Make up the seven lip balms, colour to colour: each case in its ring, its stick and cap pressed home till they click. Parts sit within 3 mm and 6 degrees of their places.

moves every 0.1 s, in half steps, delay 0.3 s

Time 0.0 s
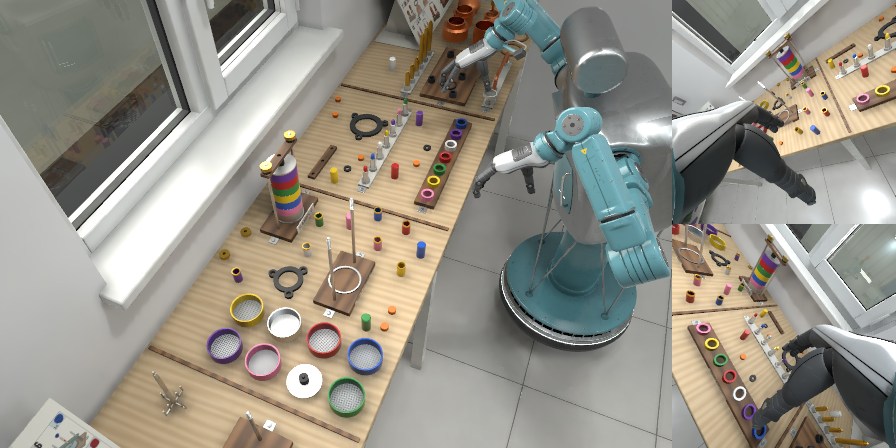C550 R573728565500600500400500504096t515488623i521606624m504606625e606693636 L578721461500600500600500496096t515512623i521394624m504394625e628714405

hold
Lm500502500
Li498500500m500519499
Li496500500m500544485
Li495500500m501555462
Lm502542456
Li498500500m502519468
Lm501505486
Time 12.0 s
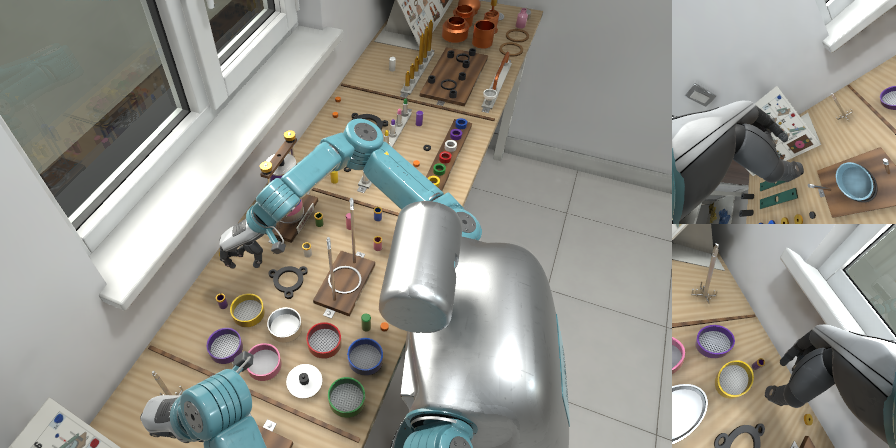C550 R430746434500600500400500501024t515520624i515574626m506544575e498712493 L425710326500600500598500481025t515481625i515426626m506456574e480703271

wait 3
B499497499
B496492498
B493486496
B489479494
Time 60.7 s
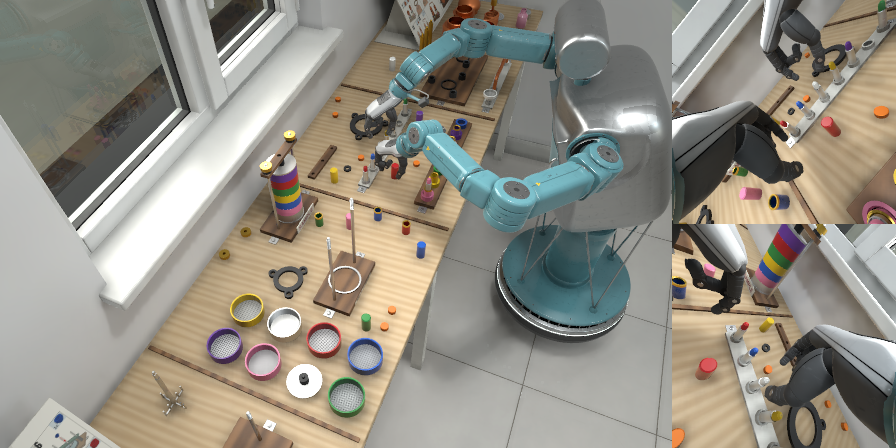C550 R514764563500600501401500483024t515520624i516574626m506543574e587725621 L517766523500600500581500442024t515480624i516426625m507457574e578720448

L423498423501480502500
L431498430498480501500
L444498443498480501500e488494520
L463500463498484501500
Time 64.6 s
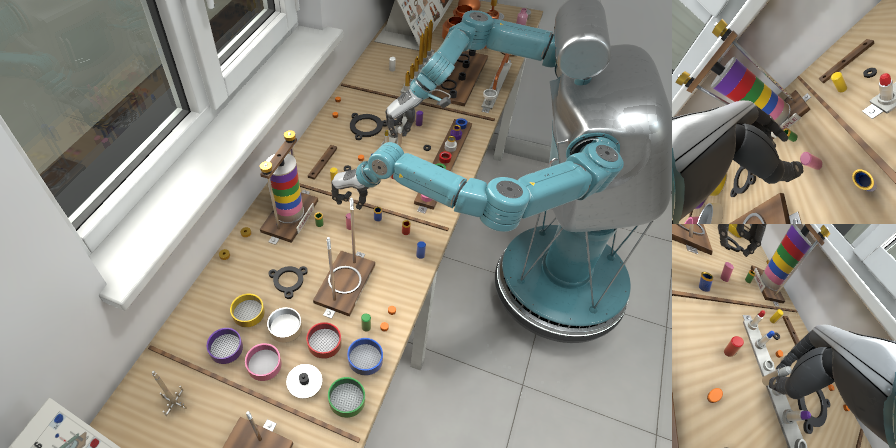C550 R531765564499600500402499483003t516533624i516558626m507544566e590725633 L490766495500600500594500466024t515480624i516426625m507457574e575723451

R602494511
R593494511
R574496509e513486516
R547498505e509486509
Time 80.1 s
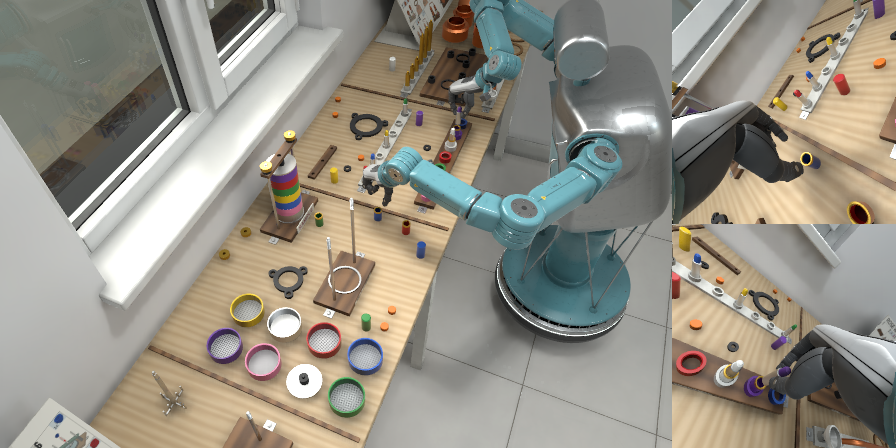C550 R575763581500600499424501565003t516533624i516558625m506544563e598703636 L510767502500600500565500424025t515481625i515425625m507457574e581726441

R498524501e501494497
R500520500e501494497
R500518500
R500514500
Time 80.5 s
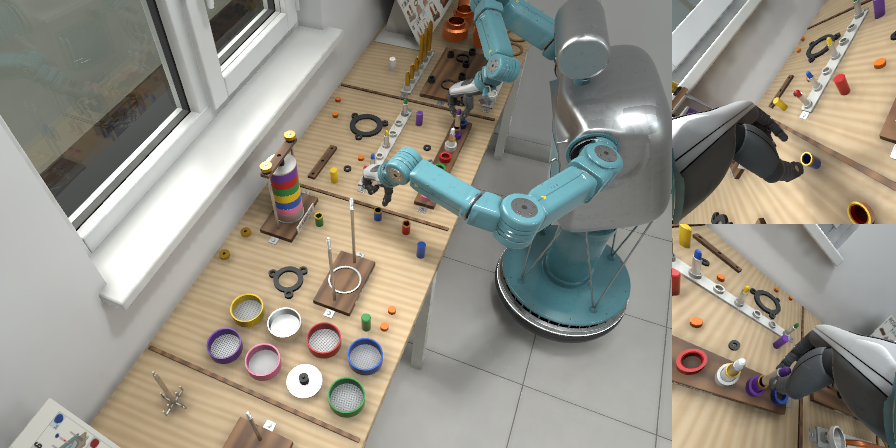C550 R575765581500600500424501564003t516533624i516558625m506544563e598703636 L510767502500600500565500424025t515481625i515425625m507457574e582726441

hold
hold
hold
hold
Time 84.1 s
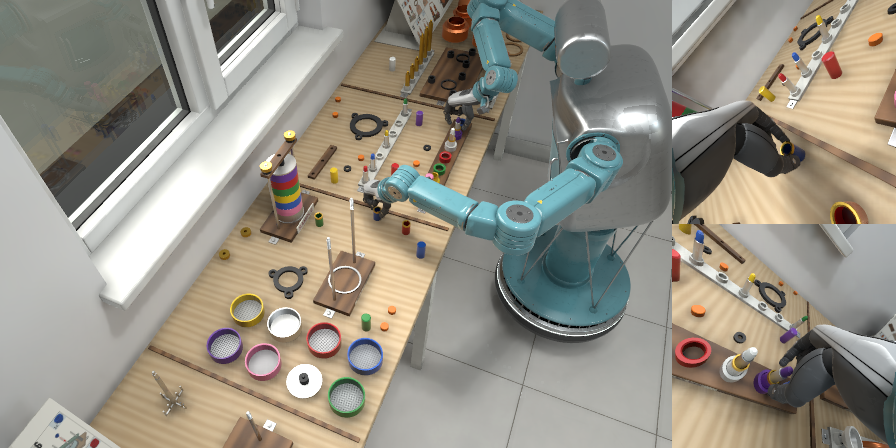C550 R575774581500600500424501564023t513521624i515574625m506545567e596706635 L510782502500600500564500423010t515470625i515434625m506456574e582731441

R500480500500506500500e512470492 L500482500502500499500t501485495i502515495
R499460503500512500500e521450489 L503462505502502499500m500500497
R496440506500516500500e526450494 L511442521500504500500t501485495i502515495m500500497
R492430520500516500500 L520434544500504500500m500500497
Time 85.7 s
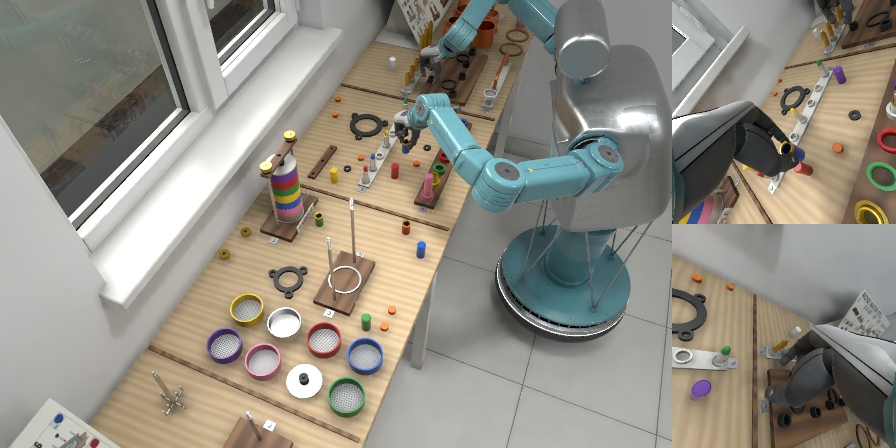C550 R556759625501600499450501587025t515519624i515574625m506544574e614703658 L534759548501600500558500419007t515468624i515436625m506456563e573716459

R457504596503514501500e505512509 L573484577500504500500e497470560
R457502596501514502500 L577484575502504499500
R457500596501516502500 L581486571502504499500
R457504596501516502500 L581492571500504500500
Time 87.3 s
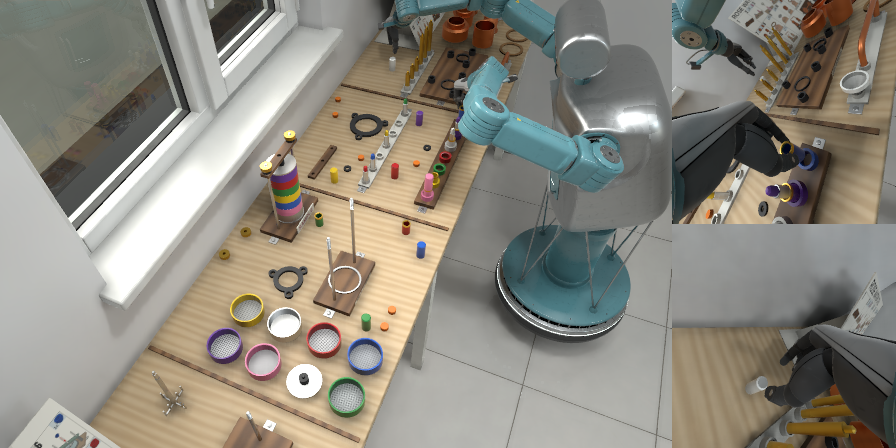C550 R532766681500600500482500598025t515519624i515574625m506544574e610716660 L581769594501600500550500413007t515468624i515436625m506456563e571706503

L502528499
L502524499
L500522500
L500520500
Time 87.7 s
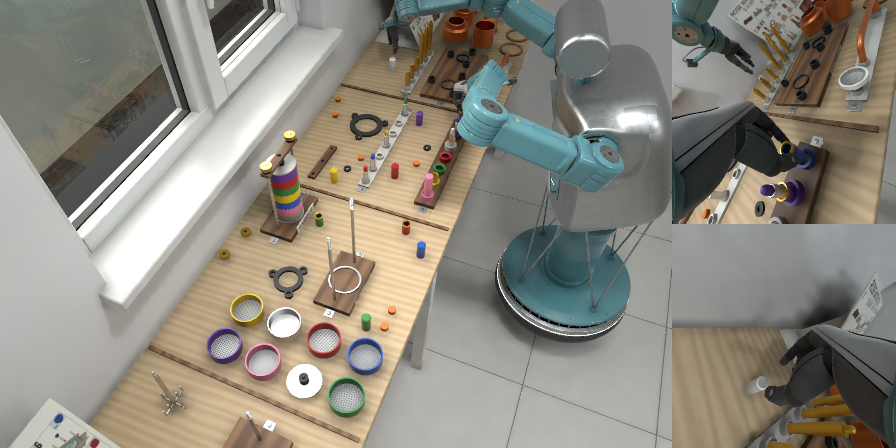C550 R532766681500600500482500598025t515519624i515574625m506544574e610716660 L581772593501600500550500413007t515468624i515436625m506456563e571708503

L500516500
L500510500
hold
L500502500
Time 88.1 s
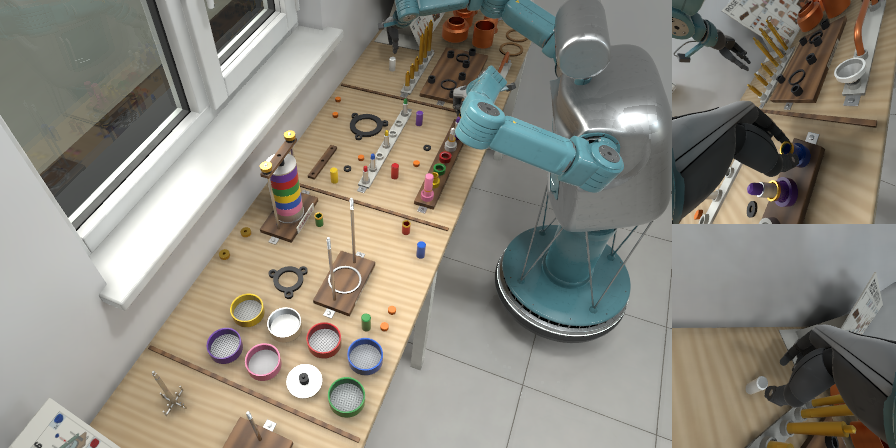C550 R532766681500600500482500598025t515519624i515574625m506544574e610716660 L581777593501600500550500413007t515468624i515436625m506456563e570711504

hold
hold
R499530498498502501500i500499500 Lt501493498i501507498
R498558496t500505499i500495499 L500498500t500501500i500500501
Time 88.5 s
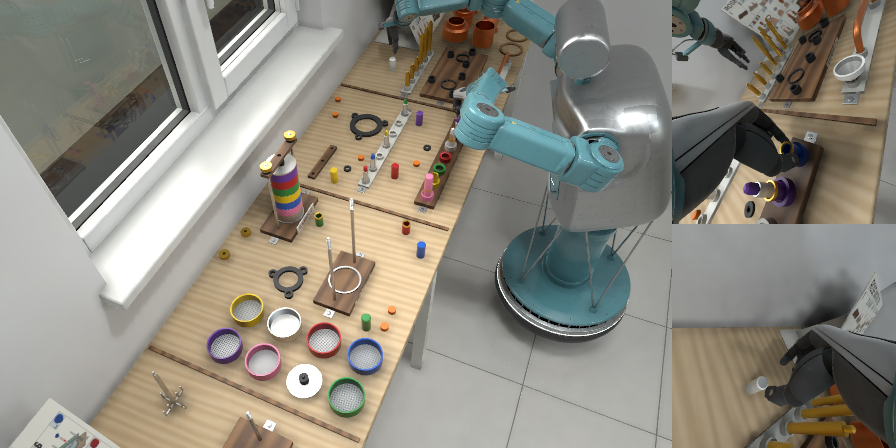C550 R532766681500600500482500598025t515519624i515574625m506544574e610716660 L581778593501600500550500413007t515468624i515436625m506456563e570711504

R499568498t500502500i500498500 Li500499500
R500556500i500499500 Lt500501500i500499500
R500538500t500505499i500495499m500500499 Lt500502500i500498499
R500520500t500503500i500496500m500500501 Lt500503500i500497500
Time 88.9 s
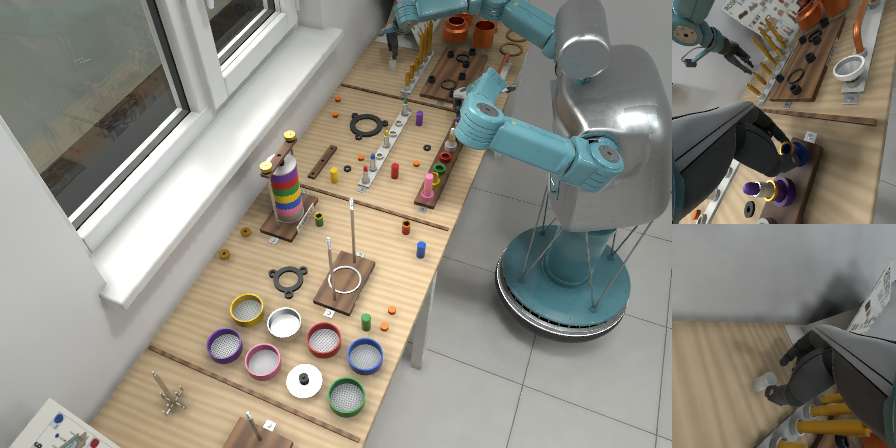C550 R531774680500600500483500599021t515521624i515572625m506544574e609719660 L581778593501600500550500413009t515469624i515435626m506456563e570711504

Rt500503500i500496500 Lt500510500i500491500m500501504
Rt500502501i500498501 Li500493500m500500506
Rt500503500i500497500 Lm500500506
Rt500503500i500496500 Li500499500m500500506
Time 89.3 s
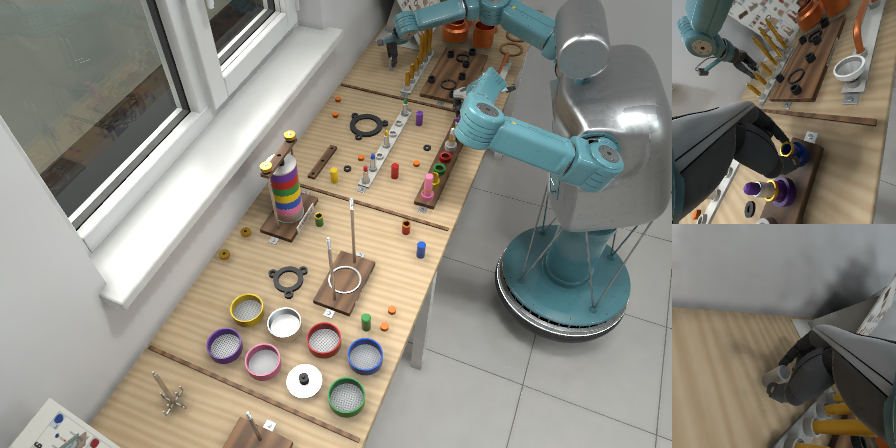C550 R531780680500600500483500599016t515525624i516568625m506543574e609723661 L581778593501600500550500413013t515472624i515432625m506456563e570711504

Rt500504500i500495500 Lm500500505
Ri500496500 Lm500500504
Rt500504500i500495500
Rt500502499i500496499m500500499
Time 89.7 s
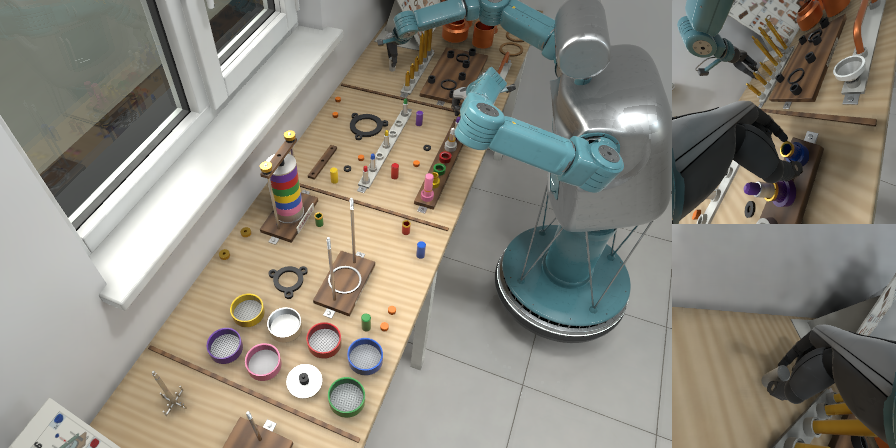C550 R531780680500600500483500599012t515527624i516565625m507543575e609723661 L581778593501600500550500413024t515480624i515426625m506457571e570711504

Rt501507498i501493497m500500497
Rt501511497i502489496
Rm500500497
Rt501512497m500500497 L500498500
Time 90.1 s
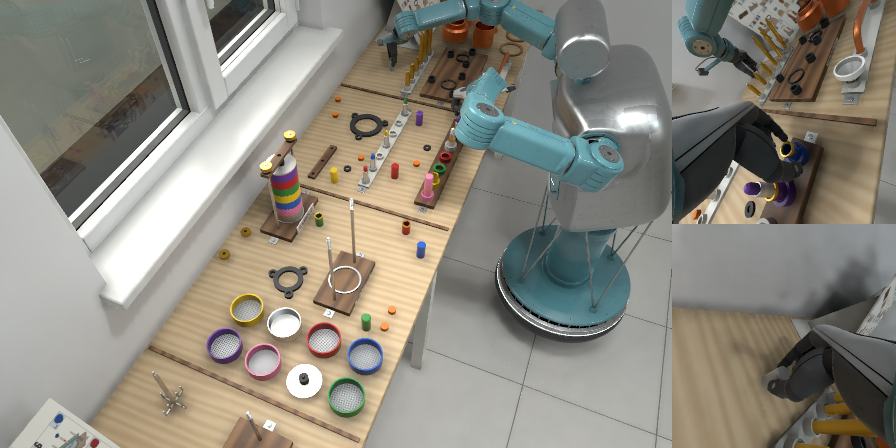C550 R531780680500600500483500599010t515528624i515562626m507544574e609723661 L581778593501600500550500413024t515480624i515426625m506457574e570711504

R503484501500490500500i501490497m500500497 L500482500
R502464499500480500500t501512497i501489497m500500497 L499462498
R501444479500474500500m500500497e521468510 L495442487e506464477
R497436454500474500500m500500497 L492432471e509458460
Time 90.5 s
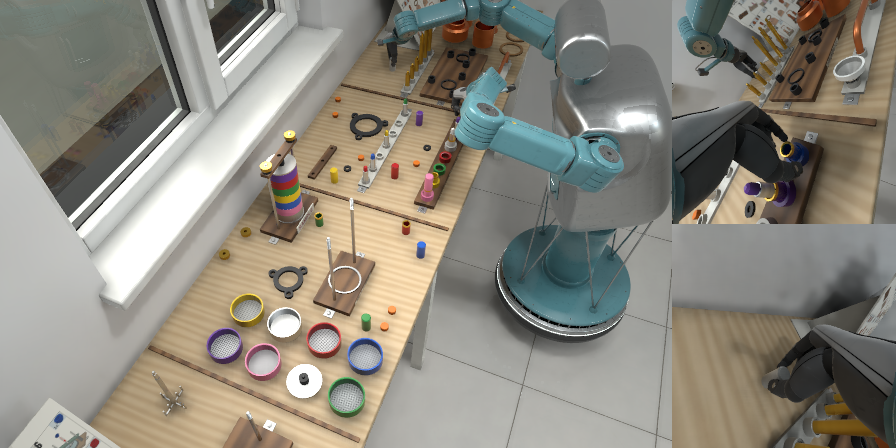C550 R531780680500600500482500598008t515529624i516562625m507544570e609723661 L581777593501600500550500413024t515480624i515426625m506457574e570711504

R495442428500474500500t501512496i502488496m500500497e506476499 L486438442e506466432
R492456410499474498500e497476490 L481452418e503478409
R491472399499474498500t501514496i502487496m500500497e491474482 L473470404e505492394
R493476394500476500500 L472480397e508504388
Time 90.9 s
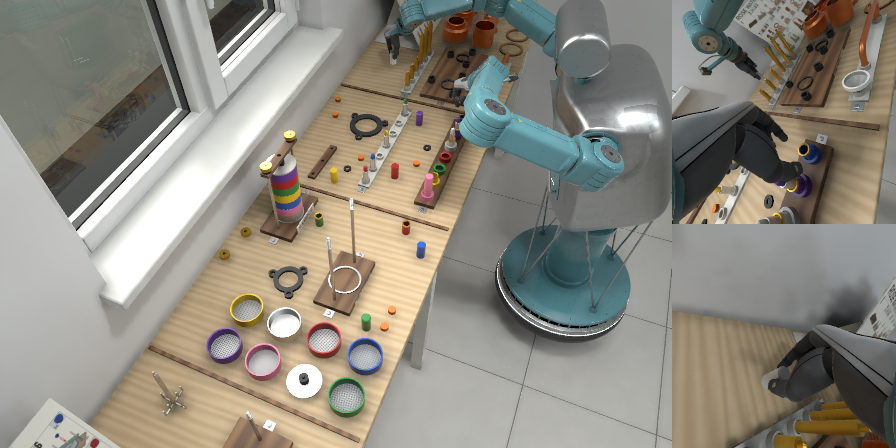C550 R531768674499600500465500593008t515530624i515562625m507544567e613717663 L580765589500600501550500413024t515480624i515426625m506457574e571705499

R495484393500476500500i502486495m500501498 L474490396e514514390
R493490394500476500500 L472496397e521520391
R497490394497474499500 L468498397e529524393
R505488394497474499500 L464498399e537524400
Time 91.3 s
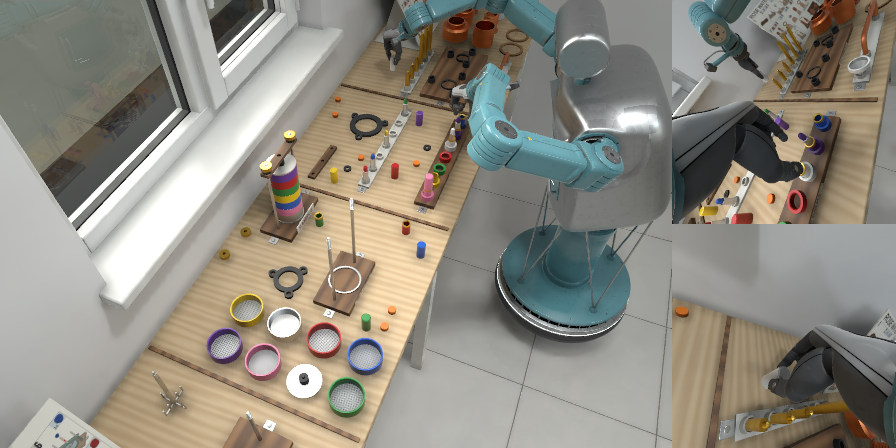C550 R530762653500600500448500585008t516530624i515562625m507544564e611712660 L574759569500600501550501413024t515480624i515426625m506457574e572703478

R514490396500474500500 L461498401498500501500
R522490397500476500500 L457496403
R530488400500476500500 L454496405
R538488402498474501500e493480477 L450498406
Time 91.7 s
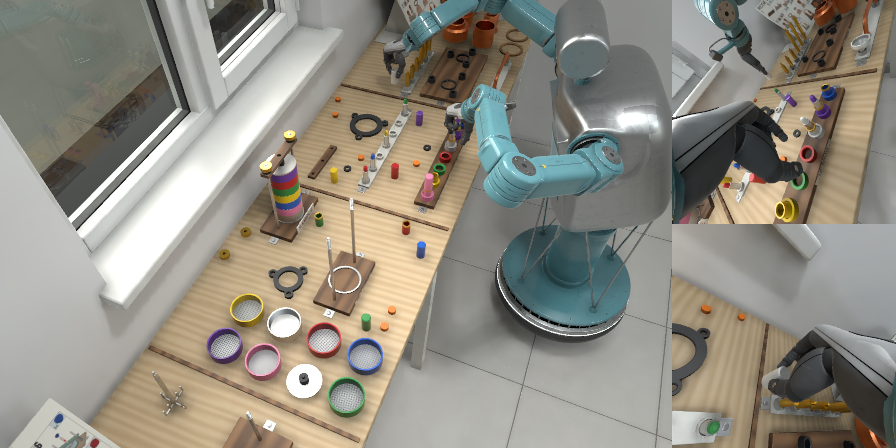C550 R530760630500600500433500574008t515530624i515561625m507545563e607709654 L567758547500600501550501413024t515480624i515426625m506457574e578708455

R547490407497474499500e499474480 L445498409
R555490409499474498500e497480481 L441498411
R561488413500474500500e498482483 L438498413
R566490417499474498500e498484483 L436500414
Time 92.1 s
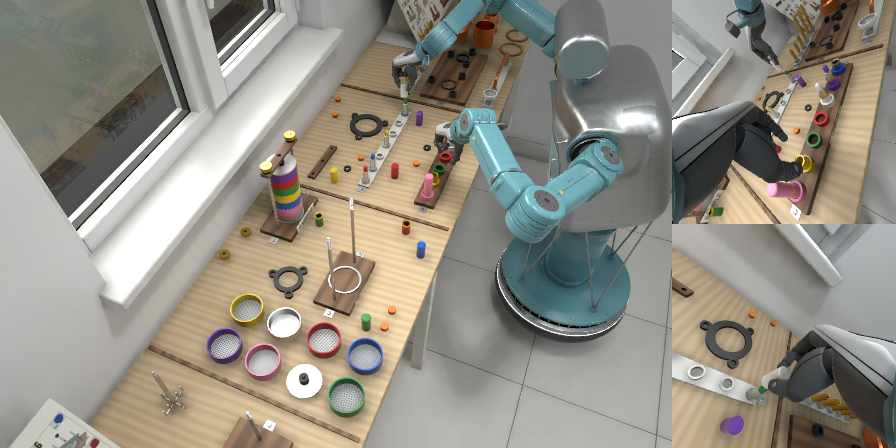C550 R537758609499600500420500560008t515530624i515561625m507545563e605706650 L557757527500600501550501413024t515480624i515426625m506457574e588716437

R569490420499476498500e498480479 L435502416
R570490422500476500500e495480473 L433506417
R570490422499474498500e495478469 L434518419
R568490423499474498500 L440532425
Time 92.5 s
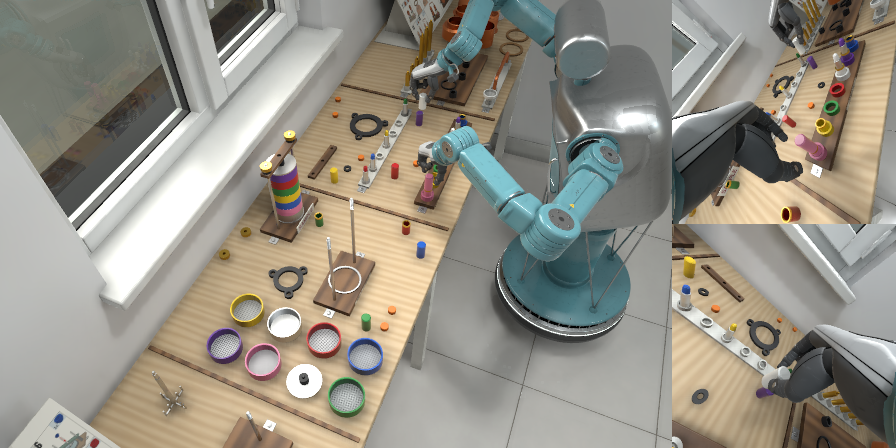C550 R550756590500600500410500544008t515530624i515561625m507545563e605701646 L544757508501600501550500413024t515480624i515426625m506457574e595721429

R559492434499476498500 L456544444
R545494448499476498500 L474548466
R526496471499484498500 L489532488
R509498491 L496512497
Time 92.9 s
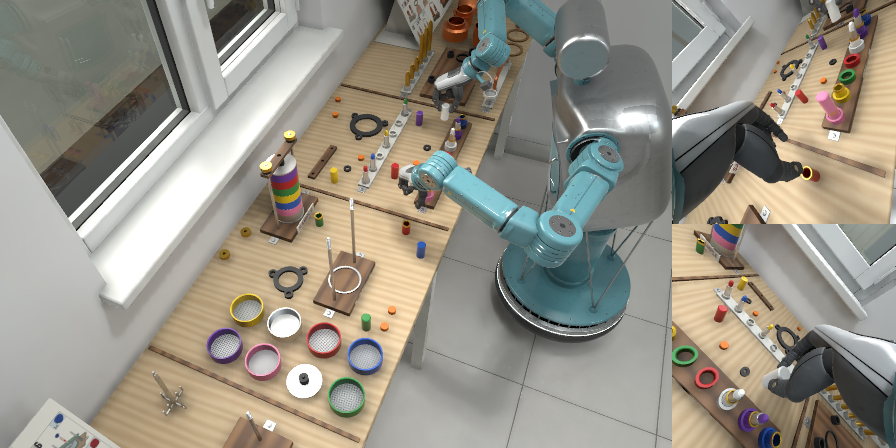C550 R565753574500600500404500526008t515530624i515561625m507545563e604697639 L530762492501600501550500413024t515480624i515426625m506457574e596725428

R502500499
hold
R500502500
R496514497
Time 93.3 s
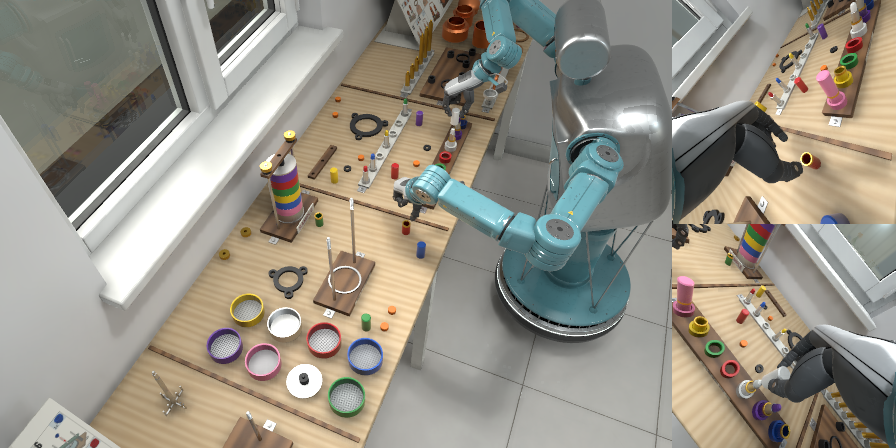C550 R569753568500600500402500518008t515530624i515561625m507545563e603695636 L528767489500600500550500413024t515480624i515426625m506457574e596727427

R495528496
R495534496
R499532498
R500532500
R500532500e495506498
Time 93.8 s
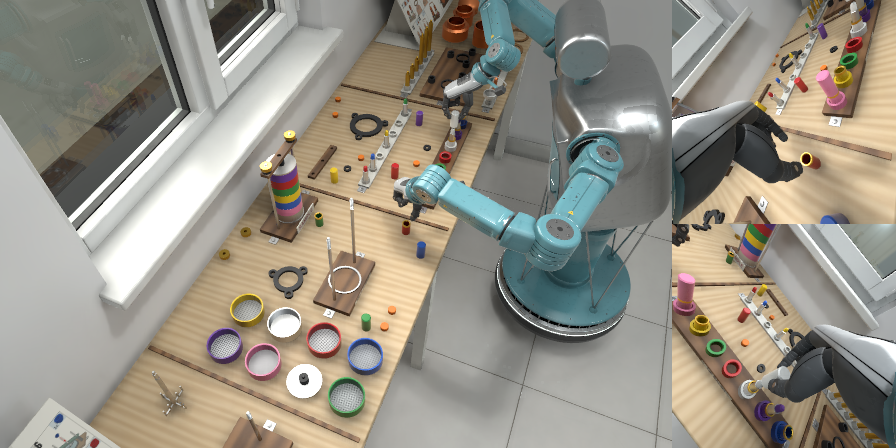C550 R569756568501600500402501518008t515530624i515561625m507545563e602697636 L528767489500600500550500413024t515480624i515426625m506457574e596727427

R500522500e497502499
hold
hold
hold
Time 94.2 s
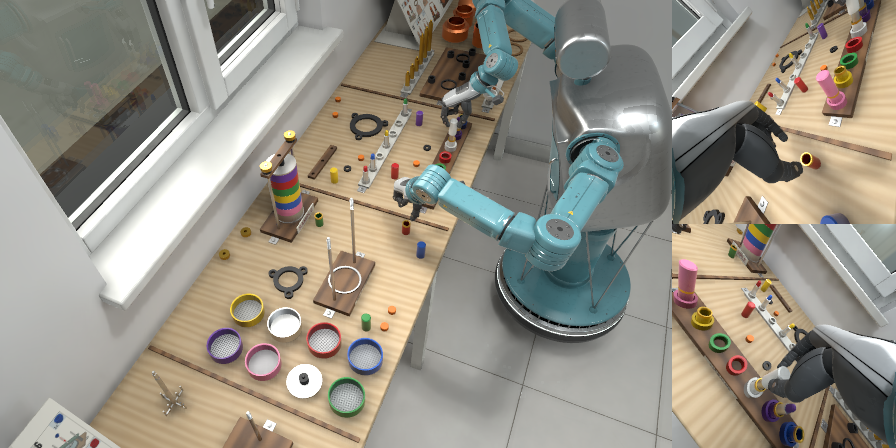C550 R569763568501600500402501518008t515530624i515561625m507545563e600700635 L528768489500600500550500413024t515480624i515426625m506457574e596727427

R500512500
R500522500t500511497i502490497
R500518500t500504499i501497499
Rt500499500i500501500
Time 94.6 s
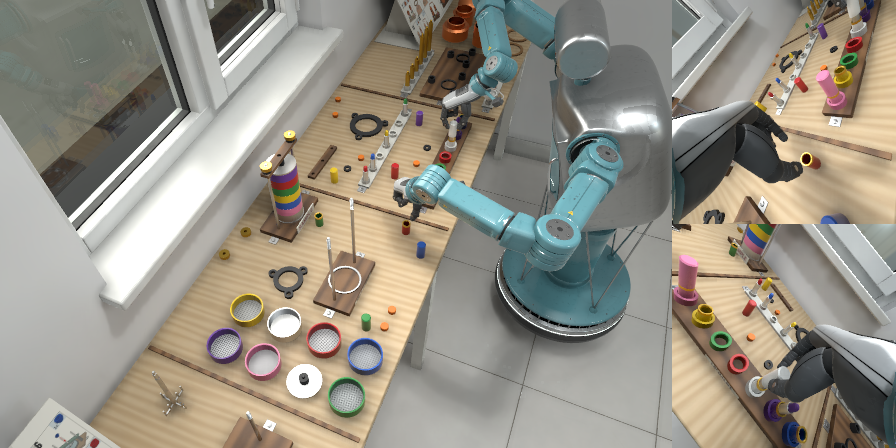C550 R569764567500600500402500518008t515530624i515561625m507545563e600700635 L528767489500600500550500413024t515480624i515426625m506457574e596727427

hold
Rt500498500i499501500
Rt500498500i500502500
Rt500497500i500503500
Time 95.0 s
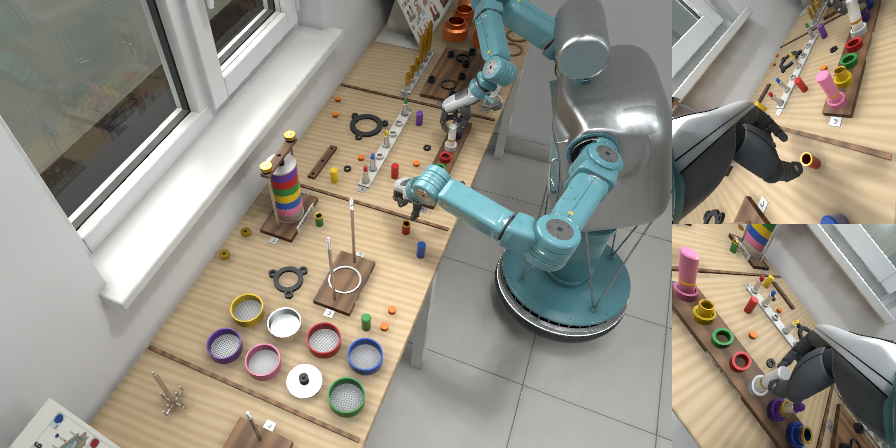C550 R569767567501600500402501518010t515529624i516563625m507545563e599701635 L528767489500600500550500413024t515480624i515426625m506457574e596727427

hold
Ri500503500m500499505
Rm500499506
Ri500502500m500500506
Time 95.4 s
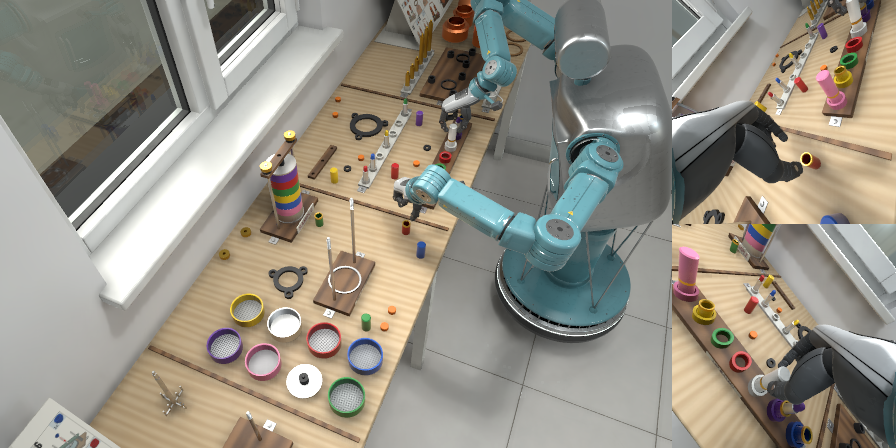C550 R569767567501600500402501518014t515526624i515565625m507545563e599701635 L528767489500600500550500413024t515480624i515426625m506457574e596727427

R501500502m500500503
R500500504t500502500i500498500m499500506
R500500504501500502500t500504500i500496500
Ri500496500
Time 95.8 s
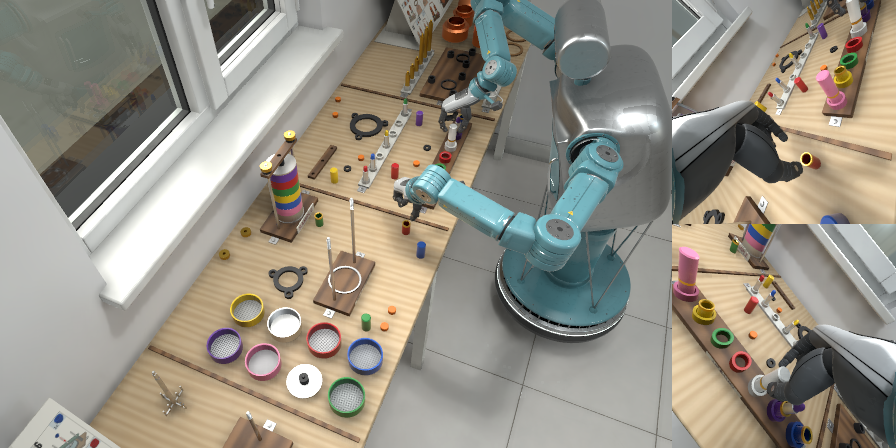C550 R569767568501600500402501518016t515525624i515568625m507544569e599701635 L528767489500600500550500413024t515480624i515426625m506457574e596727427

Rt500504500i500496500
Rt500503500i500496500
Rt500499500i500499500
Rt501505499i501494498m500500499
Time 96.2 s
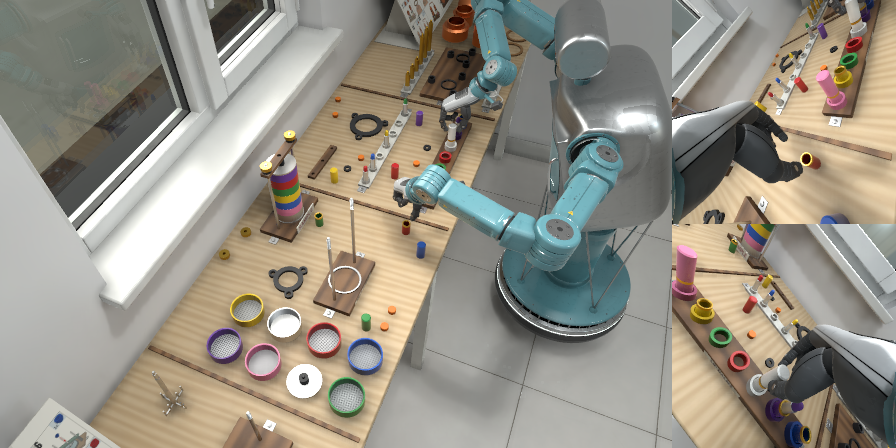C550 R569767568500600500402500518011t515528624i515565625m506544574e599701635 L528767489500600500550500413024t515480624i515426625m506457574e596727427

Rt501511497i501489496m500500497
Rt502516495i502486495
Rm500500497
Rt501515496m500500497
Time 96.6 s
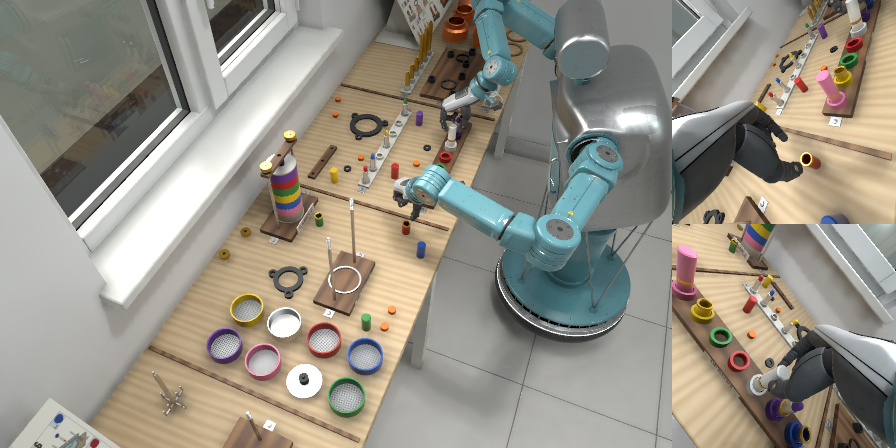C550 R569767568500600500402500518010t515529624i516563625m506544574e599701635 L528767489500600500550500413024t515480624i515426625m506457574e596727427

Rm500500497
Rm500500497
Rt502519494i502482494m500500497
R500498500t505534484i506468484m500500497
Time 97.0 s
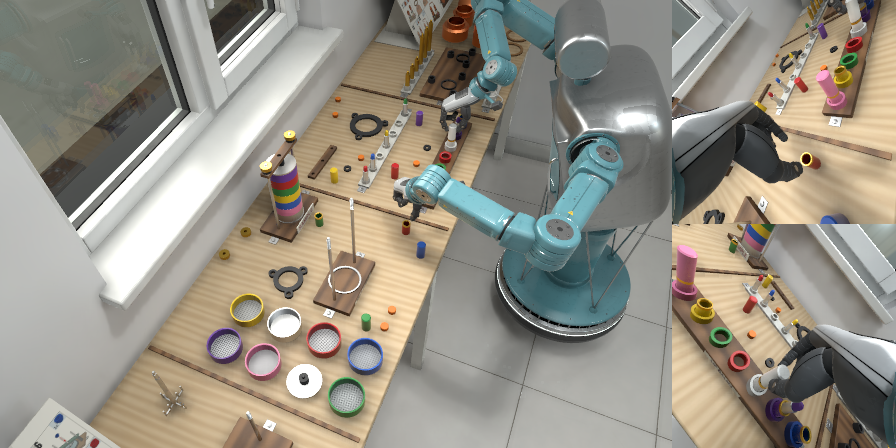C550 R569767568500600500402500518008t515530624i516562625m506544570e599701635 L528767489500600500550500413024t515480624i515426625m506457574e596727427

Rt508547472i510457472m500500497
R500506500i510457471m500500497
R500516500t507547472i510455470
R500520500t507546472m500501498
